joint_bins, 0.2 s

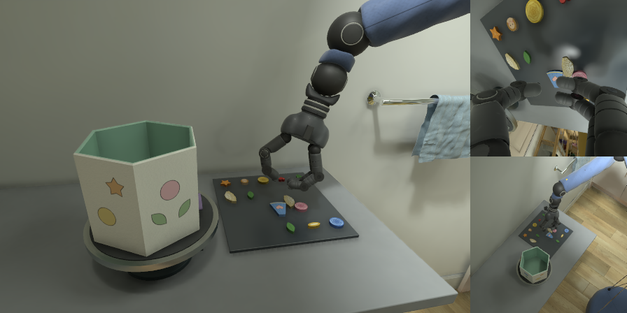R joints 87 52 -113 95 -48 11 -94, 769 -287 74, 3 39 -92, -66 -68 -31, 23, tips 0 -24 159, 15 21 160, -15 22 160. Torso joints 822. Camera 346 129 408, 76 -50 -42, -54 -84 2

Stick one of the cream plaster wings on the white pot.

138 114 114 126 111 112 97 39 128 128 128 128 128 128 128 128 128 128
